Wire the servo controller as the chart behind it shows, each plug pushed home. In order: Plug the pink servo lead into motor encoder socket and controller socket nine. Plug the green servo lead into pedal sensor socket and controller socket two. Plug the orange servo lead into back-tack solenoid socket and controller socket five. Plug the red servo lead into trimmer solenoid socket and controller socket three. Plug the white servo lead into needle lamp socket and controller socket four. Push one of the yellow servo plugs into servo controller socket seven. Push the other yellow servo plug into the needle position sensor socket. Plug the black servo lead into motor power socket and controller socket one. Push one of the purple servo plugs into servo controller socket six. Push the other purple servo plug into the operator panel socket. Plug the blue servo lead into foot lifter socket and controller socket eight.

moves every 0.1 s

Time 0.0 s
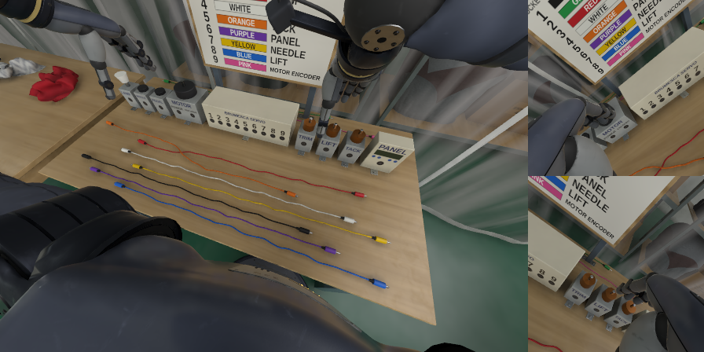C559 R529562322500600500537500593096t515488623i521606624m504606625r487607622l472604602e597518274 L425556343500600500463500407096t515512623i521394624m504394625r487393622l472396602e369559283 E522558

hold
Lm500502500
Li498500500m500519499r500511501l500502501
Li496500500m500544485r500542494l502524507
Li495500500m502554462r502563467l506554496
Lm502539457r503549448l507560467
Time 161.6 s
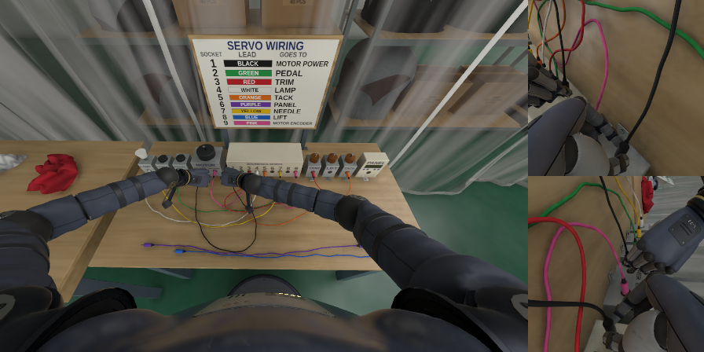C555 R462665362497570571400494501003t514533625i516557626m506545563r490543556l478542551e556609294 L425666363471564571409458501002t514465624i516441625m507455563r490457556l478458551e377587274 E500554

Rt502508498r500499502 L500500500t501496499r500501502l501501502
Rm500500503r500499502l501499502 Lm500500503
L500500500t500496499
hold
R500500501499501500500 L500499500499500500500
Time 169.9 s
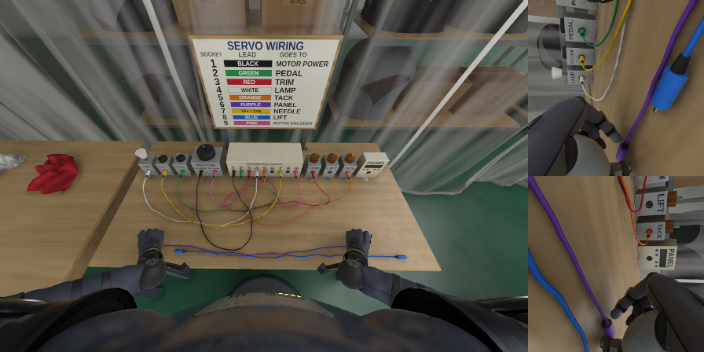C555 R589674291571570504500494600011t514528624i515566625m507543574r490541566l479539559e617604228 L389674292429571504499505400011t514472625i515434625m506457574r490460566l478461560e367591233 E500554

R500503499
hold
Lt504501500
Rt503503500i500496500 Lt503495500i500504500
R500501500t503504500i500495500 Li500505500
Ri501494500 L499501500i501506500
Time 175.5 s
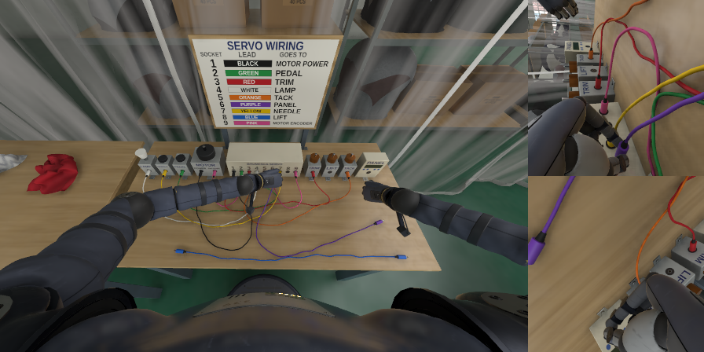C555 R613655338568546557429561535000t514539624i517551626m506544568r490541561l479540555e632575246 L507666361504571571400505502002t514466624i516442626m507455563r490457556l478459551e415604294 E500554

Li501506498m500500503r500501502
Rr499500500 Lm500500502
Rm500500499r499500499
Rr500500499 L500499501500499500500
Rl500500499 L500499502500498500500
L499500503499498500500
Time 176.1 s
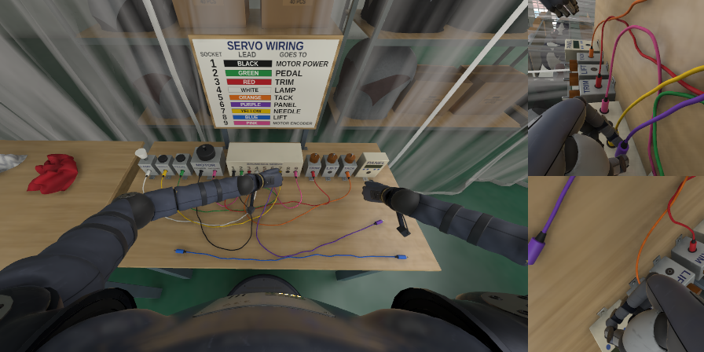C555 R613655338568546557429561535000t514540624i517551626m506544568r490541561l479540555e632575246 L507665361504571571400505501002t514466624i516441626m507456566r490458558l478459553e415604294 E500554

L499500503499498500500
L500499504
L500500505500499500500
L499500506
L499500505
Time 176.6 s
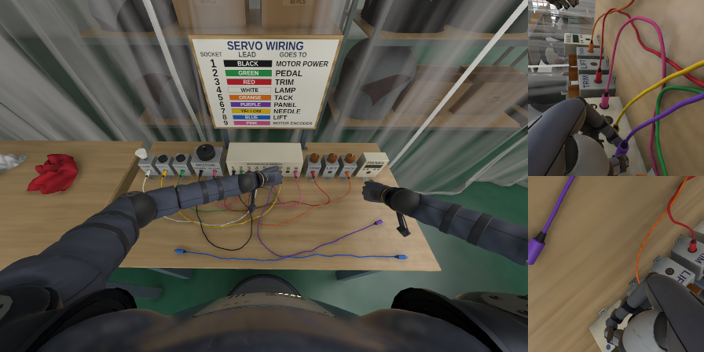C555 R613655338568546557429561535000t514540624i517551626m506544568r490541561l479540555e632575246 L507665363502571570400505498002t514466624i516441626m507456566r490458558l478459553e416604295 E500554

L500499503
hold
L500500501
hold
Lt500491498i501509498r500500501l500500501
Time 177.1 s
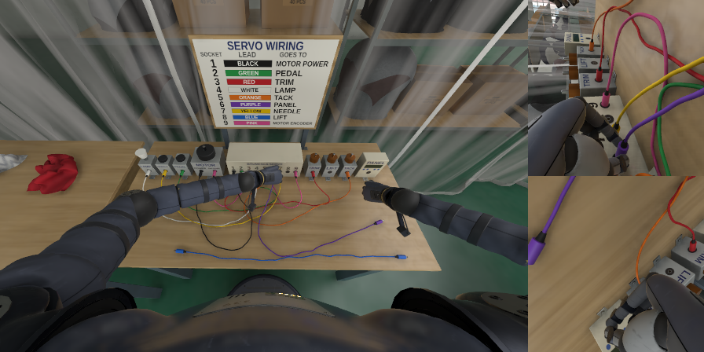C555 R613655338568546557429561535000t514540624i517551626m506544568r490541561l479540555e632575246 L507665364502571570400505498002t514466624i516441626m507456566r490458558l478459553e417604295 E500554

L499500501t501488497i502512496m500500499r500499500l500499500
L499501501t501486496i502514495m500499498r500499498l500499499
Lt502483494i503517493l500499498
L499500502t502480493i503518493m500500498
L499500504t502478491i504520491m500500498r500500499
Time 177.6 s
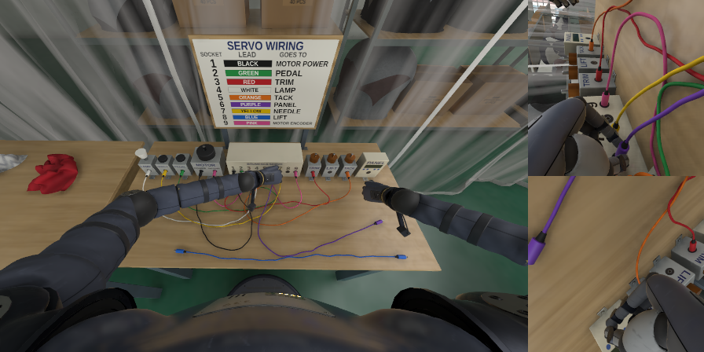C555 R613655338568546557429561535000t514540624i517551626m506544568r490541561l479540555e632575246 L507665364502571570400505498001t514465624i516442626m507455564r490457557l478458552e417603296 E500554

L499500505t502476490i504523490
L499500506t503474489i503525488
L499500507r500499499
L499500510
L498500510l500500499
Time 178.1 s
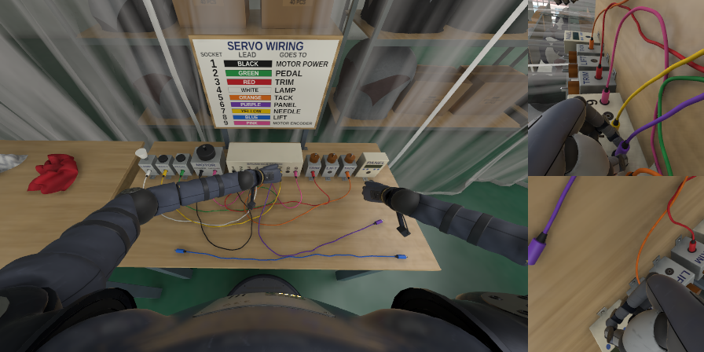C555 R613654338568546557429561535000t514540624i517551626m506544568r490541561l479540555e632575247 L507665366502572570400505498000t513464624i517443626m507455563r490457556l478458551e417602297 E500554

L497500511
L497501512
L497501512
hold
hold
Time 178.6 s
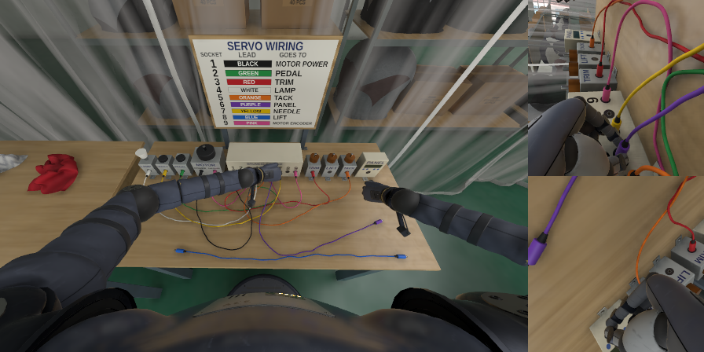C555 R613654338568546557429561535000t514540624i517551626m506544568r490541561l479540555e632575247 L507665368502572570400505498000t514464624i517442626m507455563r490457556l478458551e418601298 E500554

hold
L499501504t502482494i502518493
Rt501499500i500502500m500499502r500500501l500500501 L500500501t500495498i500506498
R500501500501502501500t500491501i498511501m500499504r500500502l500500503 L501499500t500501500i500499500
R500500497502503503500t500487500i498516500m500500506 L500498500t500502500i500498500
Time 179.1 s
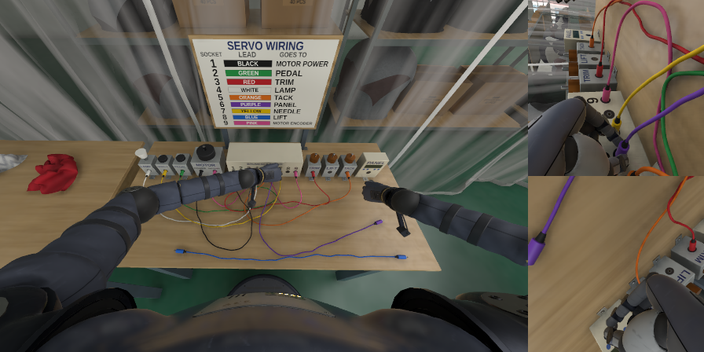C555 R613655338568546557429561535000t515539624i517552626m506543569r490541561l478540555e632575246 L507665367502572570400505498002t514465624i517441626m507455563r490457556l478458551e418602297 E500554

R499500494503505504500t500489500r500500502 L500497499t500503500i500497500
R499500492504508506500r500500502l500500502 L500496497t500504500i500496500m500500501
R499500490505510508500t500499500i499502500r500500502 L500495496t501505500i499495499m500499504r500500503l500501501
R499499489506511508500r500500502 L500495495m500500505r500501504l501502505
R500500487507512509500l500499501 L500494495i499498500m500501505r500503507l501503505
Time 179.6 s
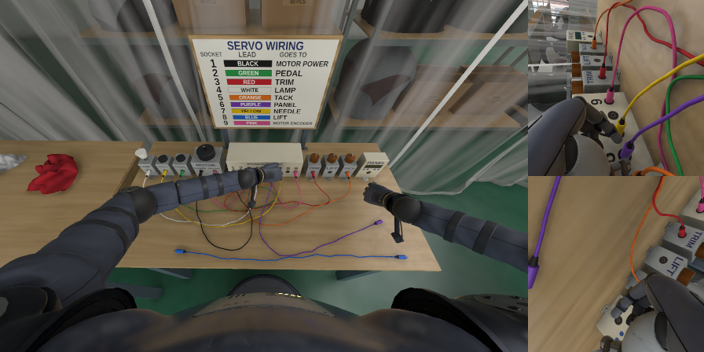C555 R612655333570550550429548552013t514527624i515567626m506544575r490541565l478540559e632574243 L507663366502571570400505498011t515471624i516435625m507455566r490457558l478460552e416602297 E500554

R500500487507512509500r500499501 L499493495r500502504l501501505
R499500487507512509500l501499500 L499491494m500502505r500500503l500500504
R499500488507513510500 L499491494r500500502
R500500488507513510500 L500490493r500500502
R500500487507512509500 L500490493m499499502l501500501
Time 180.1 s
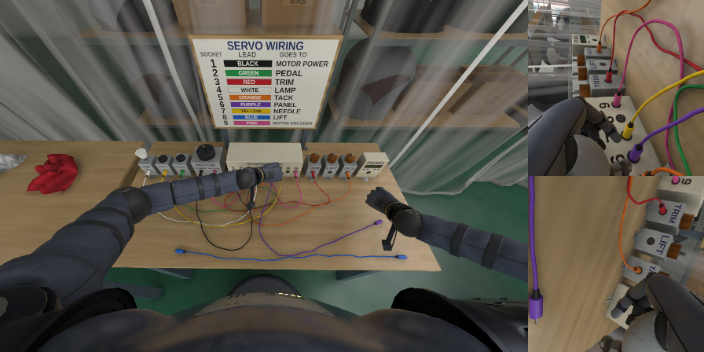C555 R612655326571557540437527573013t514527624i515567626m506544575r490540566l479539559e633572239 L507658362502571570400505498011t515472624i516434626m507457573r490459564l478461559e413601296 E500554

R500500487506512509500 L500490493r500500502
R499500488506513510500 L499490492r500501501e494495501
R499502487507513510500 L499490493r500501501
R500504486507513509500 L499491494
R500508486506512508500 L500492494
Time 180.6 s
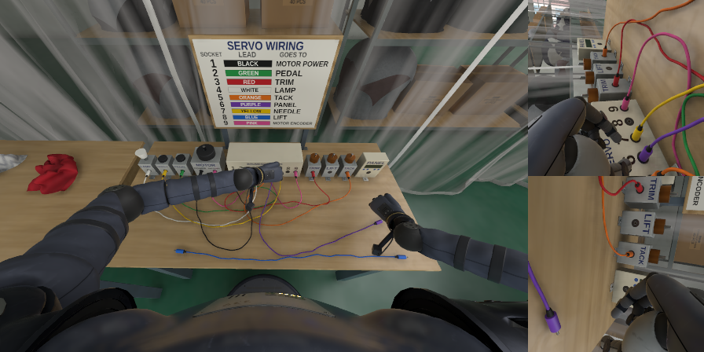C555 R612656319569565532451508587013t514527624i515567626m506544575r490540566l479539559e633571236 L506654359502571570400505498011t515472624i516434626m506456574r490460566l479461559e410599296 E500554

R500511487506511508500 L500492494
R500512488505509507500 L500493495
R500511490503506505500 L500495496
R500507494502503502500 L500497498
hold
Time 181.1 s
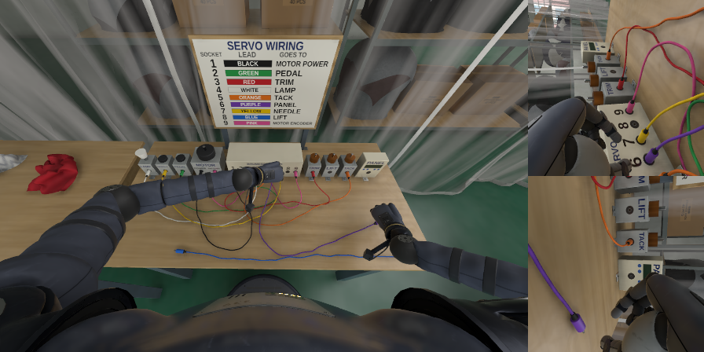C555 R612662313565571528466495594013t514527624i515567626m506544575r490540566l479539559e632575234 L506650356502571570400505498011t515472624i516434626m506456574r490460566l479461559e409598296 E500554

hold
hold
R500510500
R501519501499501500500
R501522500
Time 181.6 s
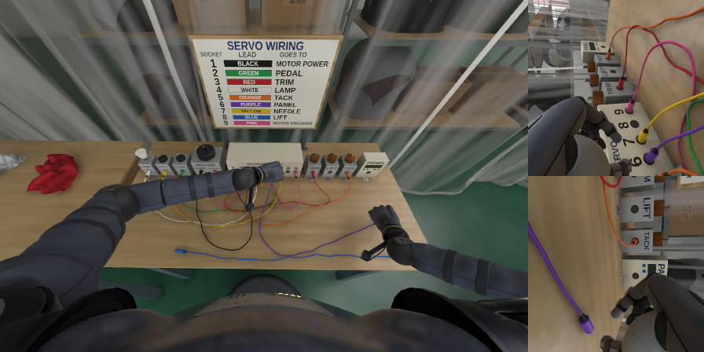C555 R612666313566570527467495594013t514527624i515567626m506544575r490540566l479539559e631579234 L506650356502571570400505498011t515472624i516434626m506456574r490460566l479461559e409598296 E500554

R500521500500500500500
R500518500
R499513500
R499507500
Rt502501501
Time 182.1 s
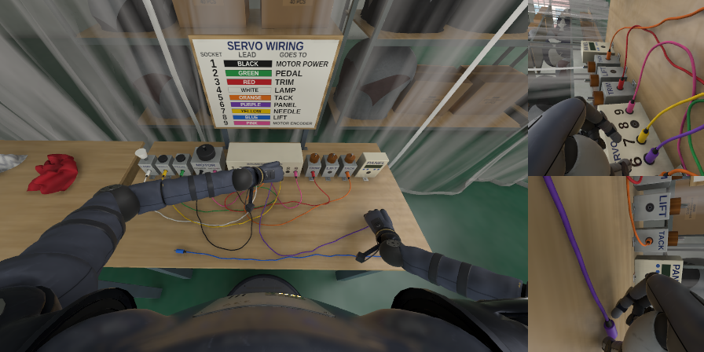C555 R612674313566570527467495594013t512527624i515567626m506544575r490540566l479539559e629586233 L506650357502571570400505498011t515472624i516434626m506456574r490460566l479461559e409598296 E500554

Ri500498500
Rt503506499i501493498m500500499r500500499
Rt504511498i502487497m500500497r500500497l500500497
R502501500t504512497i502487497l501500497
Rm500500497r500500497
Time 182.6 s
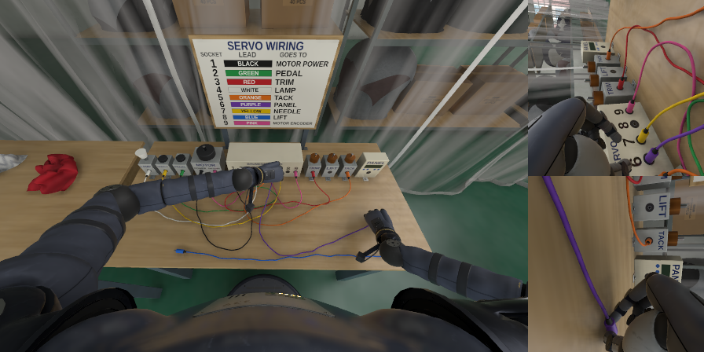C555 R612674313566570527467495594002t513534623i516559624m506544572r490540563l479539557e629586233 L506650356502571570400505498011t515472624i516434626m506456574r490460566l479461559e409598296 E500554

Rt502506498i501492498m500500497r500500497l501501497
Rt502507498m500500497 L500500500
Rm500500497r500500497l500500498
R501500499i501492497m500500497r500500497l500500498
R501491499499499500500
R501481500498497498500t502508498m500500497r499501498l500501498
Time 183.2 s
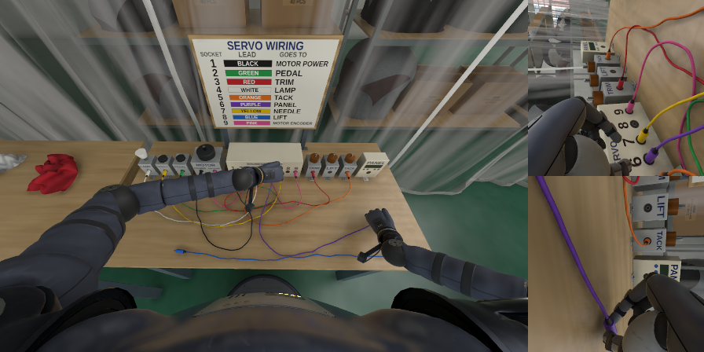C555 R612671313566570527465496594002t514534623i516558624m507544566r491540558l479540553e629584233 L506650356502571570400505498011t515472624i516434626m506456574r490460566l479461559e409598296 E500554

R500472506497494496500t501505499i501496499m500500497
R500469511496491494500t500502500i500499500r499502500l500501500
R501472516495488492500m500500501
R502477518493487491500i500497500r500501501l500500501
R503483519493486491500m500500502r500500501l500500501
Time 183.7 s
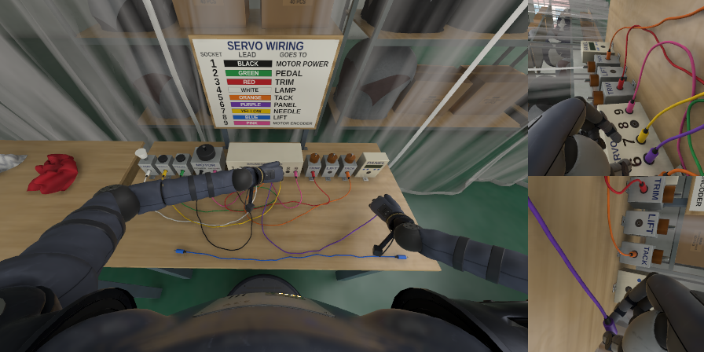C555 R613658319569565533450509586003t514533624i516559625m507544565r490542558l478541552e633572236 L506650356502571570400505498011t515472624i516434626m506456574r490460566l479461559e409598296 E500554

R502488518494486491500t501504499i501495499
R502494516494486491500t501505499i501495498
R503498515493486490500t500506499i501494498m500500499r500501499
R503500514493486490500t500508498i501493498m500501498l500501499
R502501514493486491500t500509497i501492497r500501498l500501498
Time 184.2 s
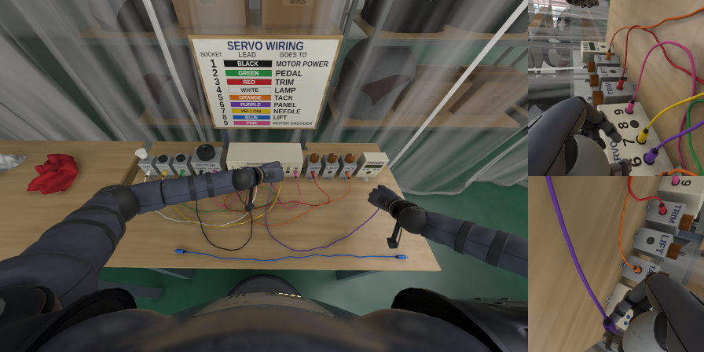C555 R614655329569557544433530568002t514534624i516558625m507544565r490542558l478541553e633571239 L506650356502571570400505498011t515472624i516434626m506456574r490460566l479461559e409598296 E500554

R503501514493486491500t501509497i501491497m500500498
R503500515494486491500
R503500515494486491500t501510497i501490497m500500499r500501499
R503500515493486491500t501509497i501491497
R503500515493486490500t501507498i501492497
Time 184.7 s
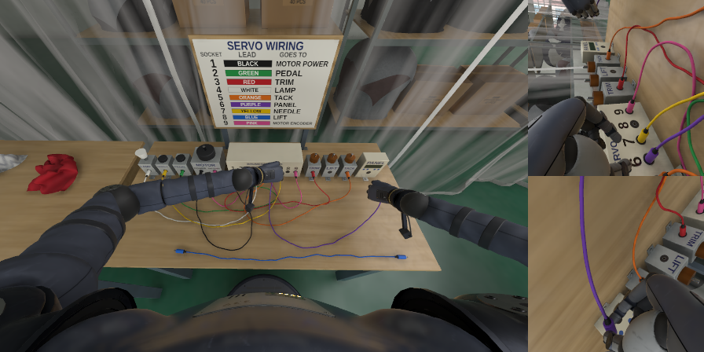C555 R616655338565551556425551541002t514534624i516558625m507545563r490543556l478542551e633572243 L506650356502571570400505498011t515472624i516434626m506456574r490460566l479461559e409598296 E500554

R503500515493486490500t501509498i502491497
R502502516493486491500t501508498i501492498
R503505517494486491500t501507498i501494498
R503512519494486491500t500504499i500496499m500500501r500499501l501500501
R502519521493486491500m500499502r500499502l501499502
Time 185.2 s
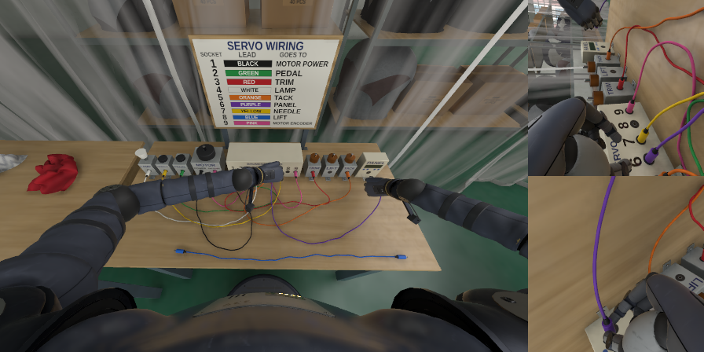C555 R618659348558548566428568514002t513534624i516558625m507545564r490543557l478542552e630575251 L506650356502571570400505498011t515472624i516434626m506456574r490460566l479461559e409598296 E500554

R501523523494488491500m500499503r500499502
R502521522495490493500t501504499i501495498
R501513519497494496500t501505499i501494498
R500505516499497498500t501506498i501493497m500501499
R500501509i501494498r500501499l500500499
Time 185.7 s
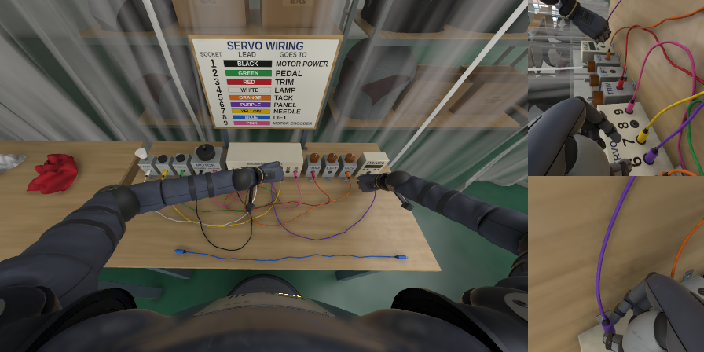C555 R618666358553548570433574501002t514534624i516558625m507544566r490542558l479541553e625582262 L506650356502571570400505498011t515472624i516434626m506456574r490460566l479461559e409598296 E500554

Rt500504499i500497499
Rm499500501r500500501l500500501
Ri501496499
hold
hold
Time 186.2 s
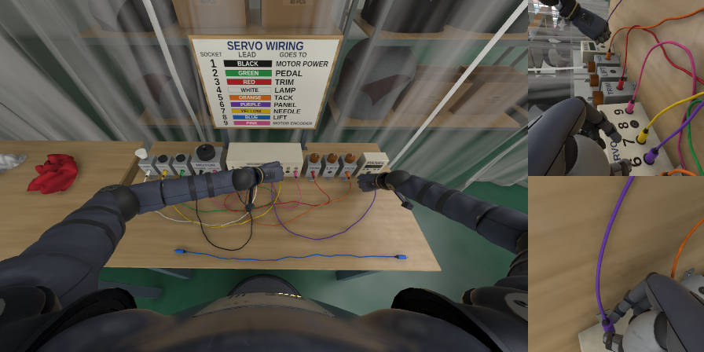C555 R618666359553547570433574501002t514534624i516558625m506545566r490542559l478541554e624582263 L506650356502571570400505498011t515472624i516434626m506456574r490460566l479461559e409598296 E500554

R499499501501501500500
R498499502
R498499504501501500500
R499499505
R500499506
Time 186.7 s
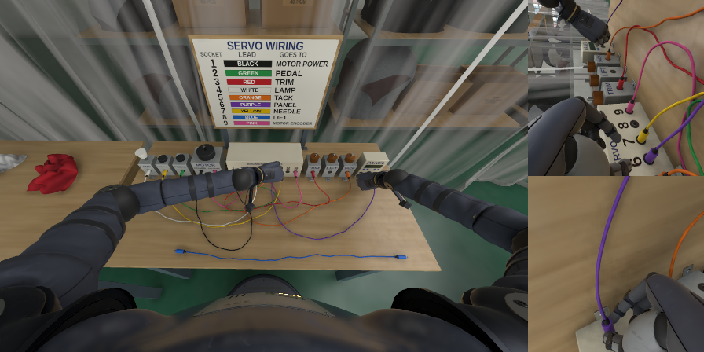C555 R618666361554546570433574503002t514534624i516558625m506545566r490542559l478541554e624583263 L506650356502571570400505498011t515472624i516434626m506456574r490460566l479461559e409598296 E500554

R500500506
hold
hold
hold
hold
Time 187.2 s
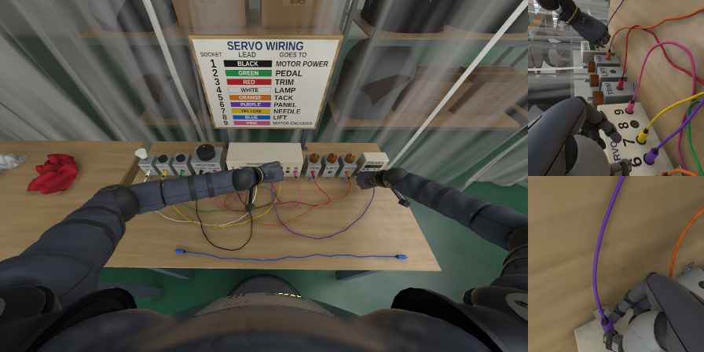C555 R618666362555546570433574503002t514534624i516558625m506545566r490542559l478541554e623584265 L506650356502571570400505498011t515472624i516434626m506456574r490460566l479461559e409598296 E500554

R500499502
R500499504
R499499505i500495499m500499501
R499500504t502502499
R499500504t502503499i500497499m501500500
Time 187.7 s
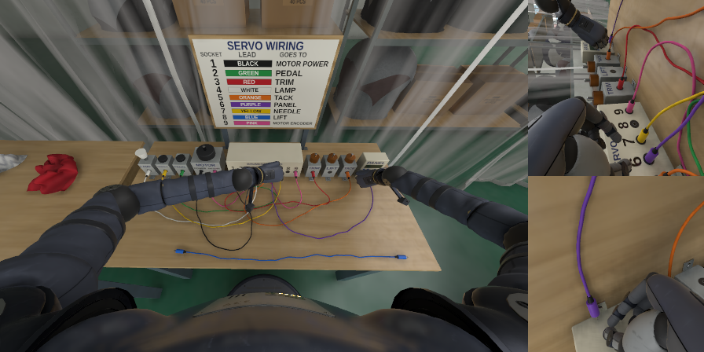C555 R617666364554546570433574503000t515538623i517553624m506544567r490542559l478541554e622584266 L506650356502571570400505498011t515472624i516434626m506456574r490460566l479461559e409598296 E500554

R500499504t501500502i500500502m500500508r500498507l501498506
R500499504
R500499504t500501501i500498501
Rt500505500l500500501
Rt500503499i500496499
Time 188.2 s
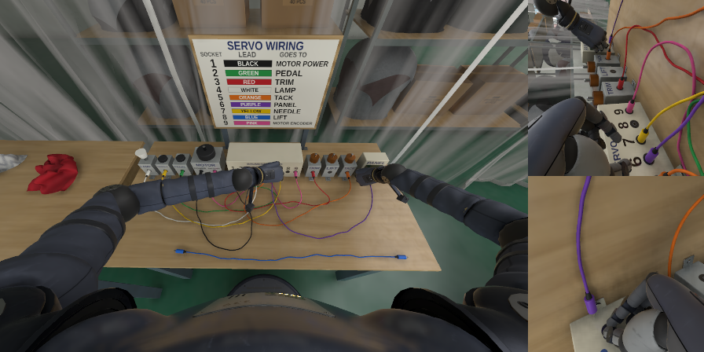C555 R617665366555546570433574503000t515540625i516552626m506544575r490540566l479539560e622584267 L506650356502571570400505498011t515472624i516434626m506456574r490460566l479461559e409598296 E500554

Rt501507497i502491497m500500498r500500499l500501499
Rt501510497i502488496m500500497r500500497l501500497
Rt501507498i501493498r500500498l501500498
Rt501501499i500500499
Rt500493500i498512502m500500502r500500502l500500502
Rt500489500i498518501
